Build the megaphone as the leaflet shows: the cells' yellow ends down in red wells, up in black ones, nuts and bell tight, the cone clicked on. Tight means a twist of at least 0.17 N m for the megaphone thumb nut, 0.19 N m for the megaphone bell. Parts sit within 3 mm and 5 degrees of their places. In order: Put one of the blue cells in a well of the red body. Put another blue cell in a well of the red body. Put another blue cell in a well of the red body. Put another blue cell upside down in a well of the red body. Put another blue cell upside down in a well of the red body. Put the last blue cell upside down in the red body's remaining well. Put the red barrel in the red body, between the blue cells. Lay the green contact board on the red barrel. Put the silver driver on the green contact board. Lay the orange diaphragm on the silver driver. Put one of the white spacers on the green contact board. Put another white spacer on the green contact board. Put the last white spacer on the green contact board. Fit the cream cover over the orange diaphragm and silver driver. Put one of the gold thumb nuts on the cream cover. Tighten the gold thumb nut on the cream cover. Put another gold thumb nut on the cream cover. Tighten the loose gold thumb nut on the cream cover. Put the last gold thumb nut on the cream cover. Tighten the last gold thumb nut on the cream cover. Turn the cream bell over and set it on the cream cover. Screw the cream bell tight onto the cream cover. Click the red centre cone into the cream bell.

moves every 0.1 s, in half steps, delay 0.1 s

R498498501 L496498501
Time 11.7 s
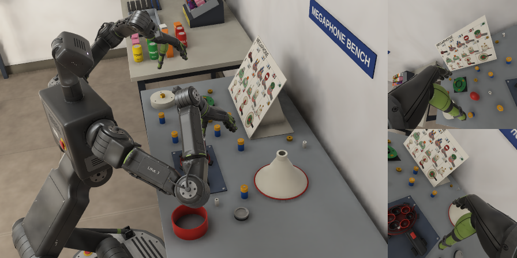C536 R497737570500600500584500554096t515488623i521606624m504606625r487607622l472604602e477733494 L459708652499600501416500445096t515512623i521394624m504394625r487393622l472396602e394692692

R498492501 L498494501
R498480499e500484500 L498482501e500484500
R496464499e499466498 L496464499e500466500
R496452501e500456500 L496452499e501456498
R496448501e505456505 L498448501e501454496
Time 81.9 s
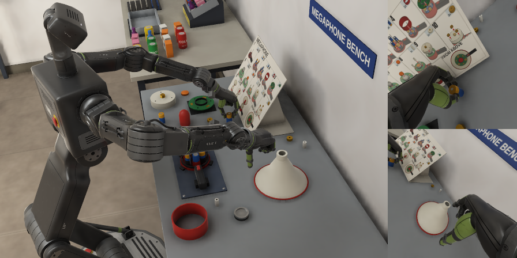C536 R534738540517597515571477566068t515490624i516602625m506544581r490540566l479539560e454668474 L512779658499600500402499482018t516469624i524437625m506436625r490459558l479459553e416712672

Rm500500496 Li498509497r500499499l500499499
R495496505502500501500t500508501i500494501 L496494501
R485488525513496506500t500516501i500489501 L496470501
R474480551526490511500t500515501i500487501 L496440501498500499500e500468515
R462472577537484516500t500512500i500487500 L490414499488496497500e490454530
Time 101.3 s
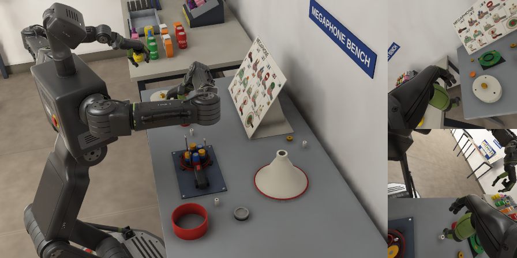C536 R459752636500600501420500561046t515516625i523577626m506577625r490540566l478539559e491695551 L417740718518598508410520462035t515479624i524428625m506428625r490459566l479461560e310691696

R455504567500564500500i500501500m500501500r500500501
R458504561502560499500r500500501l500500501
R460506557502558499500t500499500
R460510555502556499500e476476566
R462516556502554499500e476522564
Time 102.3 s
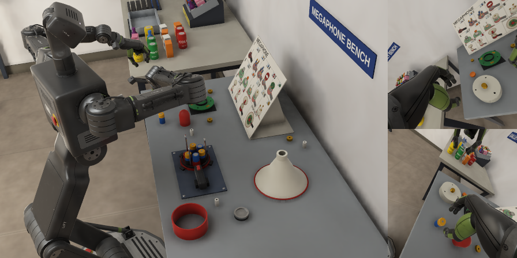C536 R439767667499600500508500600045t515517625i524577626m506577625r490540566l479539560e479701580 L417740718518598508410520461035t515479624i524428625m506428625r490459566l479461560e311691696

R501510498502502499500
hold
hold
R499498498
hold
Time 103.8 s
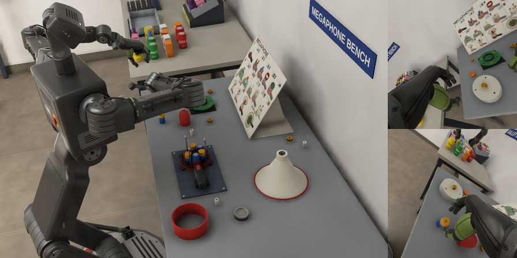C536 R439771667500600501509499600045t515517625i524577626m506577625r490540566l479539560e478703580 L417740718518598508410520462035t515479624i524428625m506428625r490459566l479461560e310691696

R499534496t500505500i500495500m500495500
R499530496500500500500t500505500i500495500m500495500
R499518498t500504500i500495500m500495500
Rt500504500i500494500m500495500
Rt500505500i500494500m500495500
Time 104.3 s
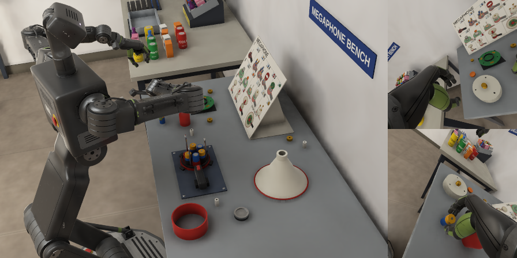C536 R439778667499600501509500600028t515525625i524568626m506568625r490540566l479539560e478708580 L417740718518598508410520462035t515479624i524428625m506428625r490459566l479461560e311691696

Rt500505500i500494500m500495500
Rt500505500i500494500m500495500
Rt500500499i500499500m500495500
Rt500505499i500497499m500498499
Rt501513497i499494498m500497498r500500497l500500498
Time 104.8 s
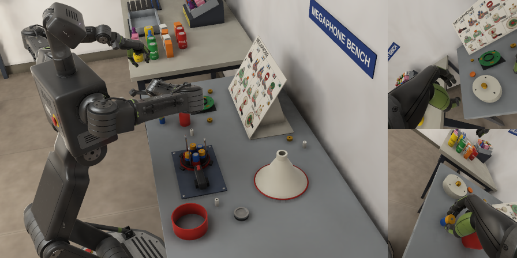C536 R439778667499600501509499600021t515526625i524563626m506562626r490540566l479539560e478708580 L417740718518598508410520462035t515479624i524428625m506428625r490459566l479461560e311691696

Rt501518495i499492497m500495497l501500497
Rr500500497
Rt502517495i498491497m500492497r500500497l501501497
Ri498490497r500500497
R499492496r500500497l500500498
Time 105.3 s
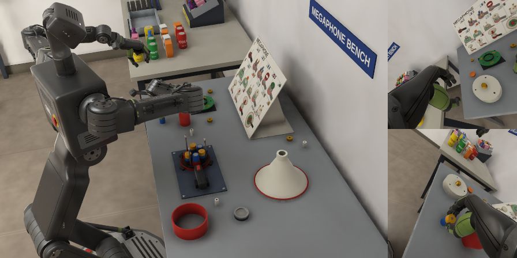C536 R439778667499600501509499600018t515530624i524563626m507563625r490540562l479540556e478708580 L417740718518598508410520462035t515479624i524428625m506428625r490459566l479461560e311691696

R499464496t502517495m499492497r500500497l500500498e503474503
R501432498l500500498e508452502
R500404500t502518495i498489497r500501497l500501498e508434502
R499392498m500492497l500501498
R499404498
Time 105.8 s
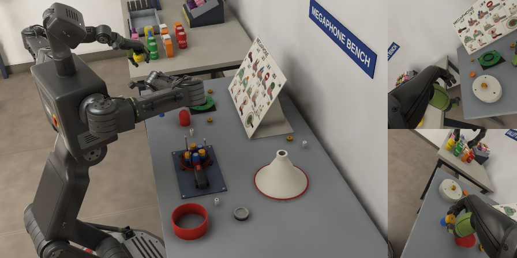C536 R439763667500600501509499600018t515529624i524562626m506562625r490541558l479540553e480695580 L417740718518598508410520462035t515479624i524428625m506428625r490459566l479461560e310691696

R499432496r500501499l500501499
R501462496
R501486498
Rr499501499
hold
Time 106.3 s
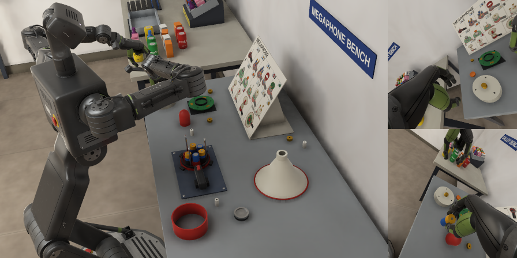C536 R439751667499600501509499600018t515529625i524562626m506562625r490542557l478542551e480690579 L417740718518598508410520462035t515479624i524428625m506428625r490459566l479461560e311691696

hold
hold
B502500496
B506498485
Rt503518494r500501500 B512496469
B518494453
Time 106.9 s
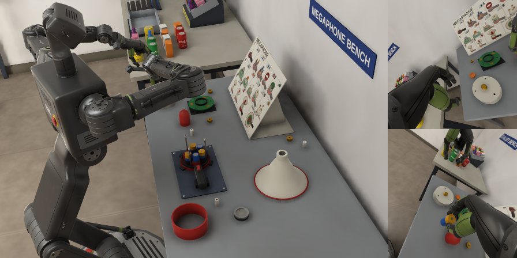C536 R443750665500600501512499599018t515529625i524562626m506562625r490542556l478542551e483690575 L422740717519598507409520464035t515479624i524428625m506428625r490459566l479461560e319691700

B522493441
B525492434
B526491432
B525491435
B522493441
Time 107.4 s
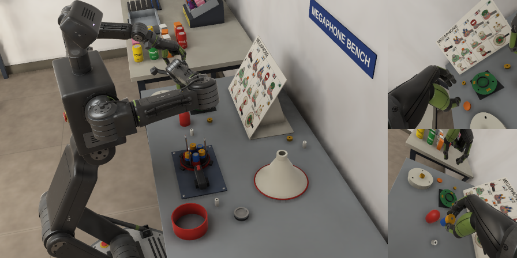C536 R476751650499600501534499594018t515529624i524562626m506562625r490543556l478542551e492690551 L467740705519598503403519486035t515479624i524428625m506428625r490459566l479461560e363691712

B518494452
B513496465
B507498482
hold
hold
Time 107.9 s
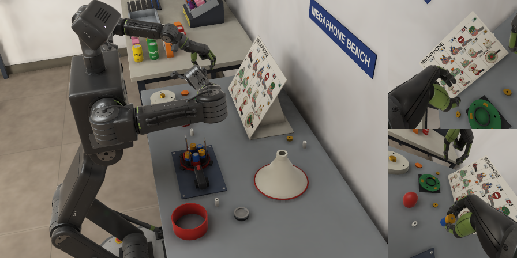C536 R492751637499600501546499589018t515529624i524562626m506562625r490543556l478542551e495690541 L491740693519598500402519499035t515479624i524428625m506428625r490459566l479461560e383691714

hold
hold
hold
hold
hold
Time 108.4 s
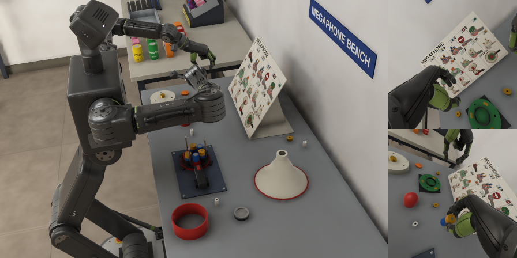C536 R491751638500600501546499589018t515529624i524562626m506562625r490543556l478542551e495690541 L490740694520598500402520499035t515479624i524428625m506428625r490459566l479461560e384691714

hold
hold
R499498498 Lt500501501i499498501m500501500
Lt500509501i498489502m499510494
Lt500521501i496479501m499524476
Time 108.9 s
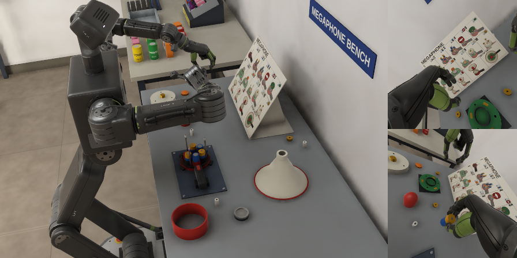C536 R491751638500600501546499589018t515529624i524562626m506562625r490543556l478542551e495690541 L490740694520598500402520499037t515480625i523426626m506429625r490459566l479461560e383691714

Lt500527499i495472498m500526463
Lt500524497i494478496m502514463
Li495489497m501503477
Lm500501490
Lm500501494
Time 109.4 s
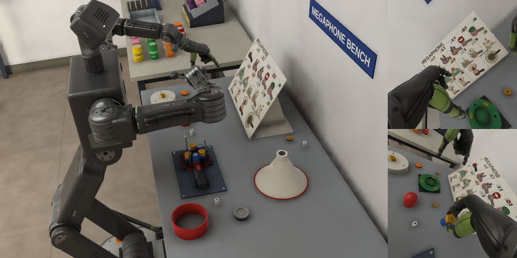C536 R491751638500600501546499589018t515529624i524562626m506562625r490543556l478542551e495690541 L490740694520598500402520499071t515511623i516394624m506456579r490459566l479461560e383691714

hold
hold
hold
hold
R509490484509510511500 L507492475485506494500t500486502i500507502
R521482468518520524500 L516488450468512489500t500483502i500511502
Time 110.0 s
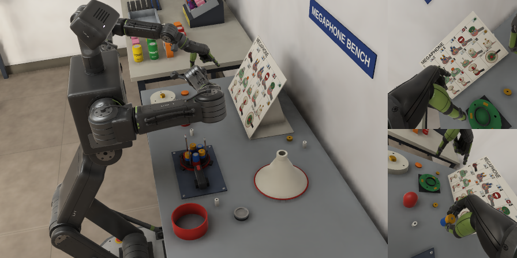C536 R491751638499600502547499588018t515529624i524562626m506562625r490543556l478542551e495690538 L490740693520598499402520500071t515512623i515395624m506457574r490459566l479461560e384691714

R533476455526528534500 L525486430455518484500t500485501i500513501
R536474450531532538500t503518495i498488496 L530484421448522480500t500489500i500511500
R531478455530530535500 L526486428453520481500t500490500i500510500
R525482463525526530500 L522488442461514485500t500494500i500510500
R521482468522522527500 L519490447462514488500t500498500i500501500
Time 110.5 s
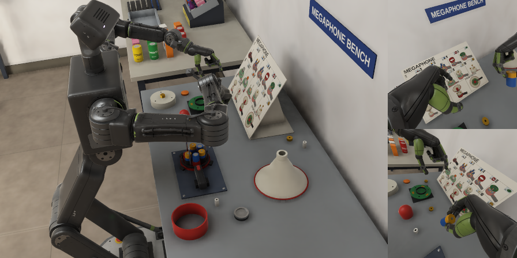C536 R499745627473591530569497572018t516529625i524562626m506562625r490543556l478542551e495699516 L498736673530585456407536505038t515489625i515414626m506457574r490459566l479461560e389695715

R522482466522522527500e488516447 L519490445462514486500t500501500i500500499
R523484463521524529500 L523490440462514486500t500499500i500503500e534550497
R523484463523524529500 L524490436461516485500t501492499i501511499m500500498r500500498l500499498
R526482459525526532500 L525490430457518484500t500500499i500502500m500499500r499500500l500500499
R529480456528530535500 L529486423451518481500t500501500i500499500m500500501
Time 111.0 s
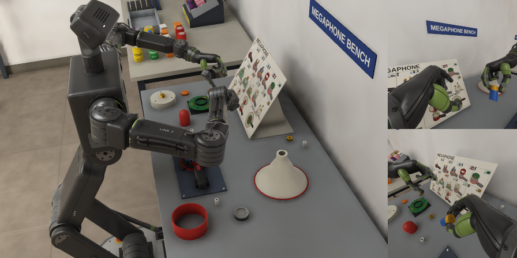C536 R505740619460573555583504555018t516529625i525562626m506562625r490543556l478542551e490705501 L504733657531558425413549502029t515484624i516423625m506457573r490459565l479461559e398710713

R527480454531532538500 L531488415448520480500r500500501l500500501e550658437
R528480452533532540500 L533490409446520479500e558666408
R531478448533534540500 L534490399447520481500e567654383
R531478448535536541500 L534492391457518484500e566630365
R528476450534536542500 L528494396468512487500e557598368
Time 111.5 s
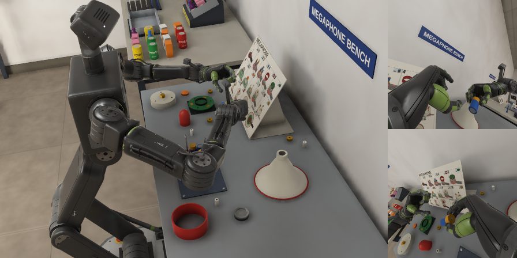C536 R514733607462537584592523531018t516529625i525562626m506562625r490543556l478542551e481712486 L513729632521511403423563490034t515487624i515420625m506457575r490459566l479461560e414750688

R526478451534536542500 L517494414483506493500e538562398
R522480456531532538500 L507496444e518532441
R517482469525524530500 L501496475
R511488482516516519500 L499498496
R504494495508508510500
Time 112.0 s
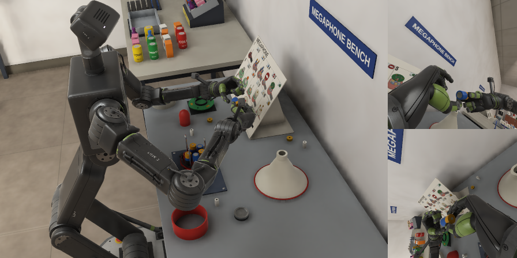C536 R522727596481501598587547516018t516529625i525562626m506562625r490543556l478542551e473717478 L517728616517500401425565487034t515487624i515420625m506457575r490459566l479461560e419759673

hold
hold
hold
hold
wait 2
R497498503 L498498501
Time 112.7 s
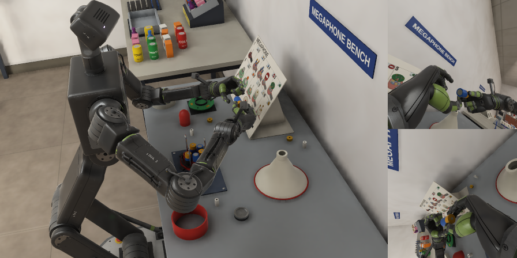C536 R522727596483499599585550515018t516529625i525562626m506562625r490543556l478542551e473718478 L517728616517500402425565487034t515487624i515420625m506457575r490459566l479461560e419759673

hold
R495498503
L498498501
hold
Lt500497500i499502500
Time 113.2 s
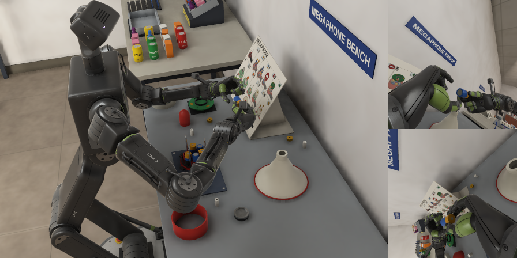C536 R522727596483499599585550515018t516529625i525562626m506562625r490543556l478542551e473718478 L517728616517500402425565487034t515487624i515420625m506457575r490459566l479461560e419759673

L499496487498498499500t500494500i499505500
L500496469498494499500i500505500
R498498499 L501496459t500495500i500505500
L502496461t500496500i500505500
L503496474t500496500i500505500
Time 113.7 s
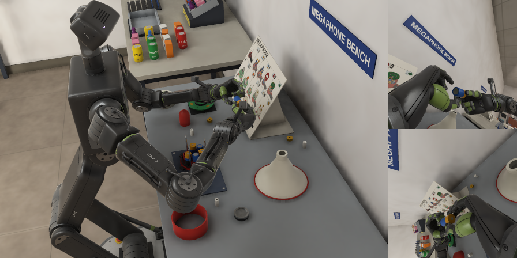C536 R522727596483499599585550515018t516529625i525562626m506562625r490543556l478542551e473718478 L518727609520499402425565484023t515480625i515426625m506457575r490459566l479461560e420761669

Lt500496500i500505500
Lt500496500i500505500
Lt500495500i500505500
Lt500495500i500505500
Lt500495500i500505500
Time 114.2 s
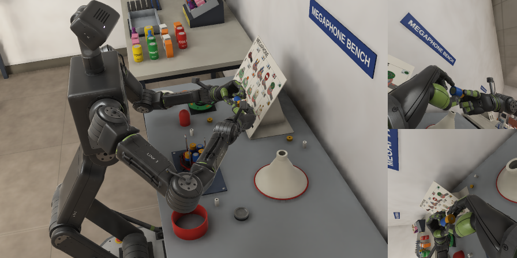C536 R522727596483499599585550515018t516529625i525562626m506562625r490543556l478542551e473718478 L518727607520499402425565484013t515474625i515434626m506457574r490459566l479461560e421761668

Lt500495500i500505500
Lt500498499i500503499
Lt500491497i501509497m500500498r500500498l500500499
Lt501485495i502515495m500500497r500500497l501500497
Lt502482495i503516495m500500497
Li503517495m500500497r500500497l501499497
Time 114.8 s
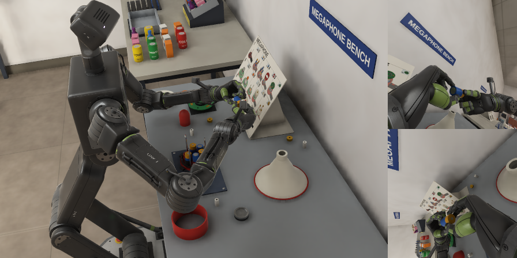C536 R522727596483499599585550515018t516529625i525562626m506562625r490543556l478542551e473718479 L518727607520499402425565484010t515471624i515436625m506456572r490459564l479461558e421761668

Rt502516495m500494497 Lm500500497r500500497
Rt501507498i499495498m500497499 Lm500500497l500500498
Rt500499500i500501500m500501500 Lt501483495m500500497r500500497l500500498
Rt500498500i500503500m500503500
Rt500496500i500505500m500505500 Lm500500497r500499497l500499498
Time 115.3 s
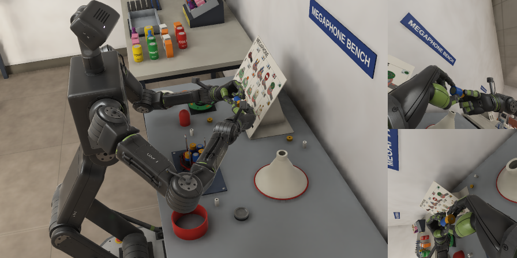C536 R522727596483499599585550515021t515527625i525563626m506563625r490543556l478542551e473718478 L518727607520499402425565484010t515471624i516436625m506456568r490460560l479460554e421761668

Rt500494500i500509500m500507500r500499502l500499501
Rt500497500i499506500r500500504l500500503 Lt502483495m500500497l500499498
Rr500499505l500499504 Lr499499498
Ri499499500r500499503
Rr500497504l501497504 Lm500499499r499499499
